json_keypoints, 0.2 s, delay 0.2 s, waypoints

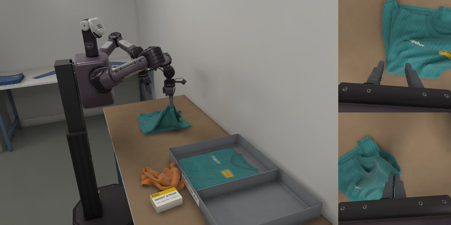R 478 -98 1009, 3 -1 -100, -43 -90 -1, 2. L 403 188 1012, 18 0 -98, 1 -100 0, 45. Base. Camera 13 -1600 1645, 26 88 -40, 95 -30 -5
{"right": {"points": [474.1, -96.9, 1129.2, 482.6, -87.5, 1009.3, 472.9, -107.7, 1009.1]}, "left": {"points": [381.7, 188.8, 1129.8, 403.1, 155.7, 1011.9, 402.5, 221.1, 1011.5]}, "base": [0.0, 0.0, 0.000]}

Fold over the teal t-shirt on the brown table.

{"right": {"points": [436.9, -104.8, 1157.8, 443.2, -94.4, 1037.7, 430.2, -115.7, 1037.8]}, "left": {"points": [382.4, 188.8, 1130.0, 402.7, 155.7, 1011.8, 403.1, 221.1, 1011.7]}, "base": [0.0, 0.0, -0.001]}
